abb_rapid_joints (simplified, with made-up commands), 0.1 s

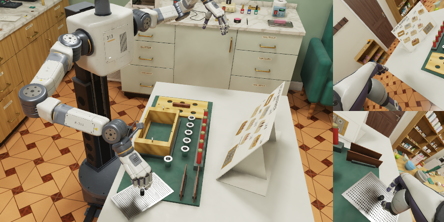R joints 72 62 -80 84 64 -50 31, 646 -411 929, 0 0 -100, 100 -4 0, 16, tips 15 24 125, 15 68 126, 7 43 75, -10 40 66, -22 39 60. L joints -3 82 43 122 87 -96 26, 403 425 1193, 0 0 -100, -100 0 0, 96, tips 15 12 123, 21 -106 124, 4 -106 125, -13 -107 122, -28 -104 102. Torso joints 718. Base. Camera 1189 -981 1810, -50 64 -58, 78 62 2
T_ROB_R: MoveAbsJ [71.6,62.3,-79.9,83.6,63.9,-49.7,31.3], v10, fine, tool0;
T_ROB_R: g_MoveTo 16.3;
T_ROB_R: Set_thumb [14.6,24.5,124.7];
T_ROB_R: Set_index [15.2,68.3,125.6];
T_ROB_R: Set_middle [6.6,43.3,74.5];
T_ROB_R: Set_ring [-10.0,40.1,66.5];
T_ROB_R: Set_little [-21.6,38.8,60.0];
T_ROB_L: MoveAbsJ [-2.5,82.3,43.1,121.7,86.7,-96.0,26.4], v10, fine, tool0;
T_ROB_L: g_MoveTo 96.0;
T_ROB_L: Set_thumb [15.0,12.0,123.1];
T_ROB_L: Set_index [21.1,-105.6,124.2];
T_ROB_L: Set_middle [4.0,-106.2,125.3];
T_ROB_L: Set_ring [-12.6,-106.9,121.5];
T_ROB_L: Set_little [-28.2,-104.4,102.2];
Set_torso [717.7];
Set_base [0.0,0.0,0.0];

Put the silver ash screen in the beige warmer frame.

T_ROB_R: MoveAbsJ [70.9,62.1,-80.0,83.2,63.3,-48.9,31.7], v60, fine, tool0;
T_ROB_R: g_MoveTo 16.1;
T_ROB_R: Set_thumb [14.7,25.1,124.2];
T_ROB_R: Set_index [15.0,68.6,125.6];
T_ROB_R: Set_middle [6.7,43.3,73.7];
T_ROB_R: Set_ring [-10.0,40.2,66.6];
T_ROB_R: Set_little [-21.4,38.8,60.1];
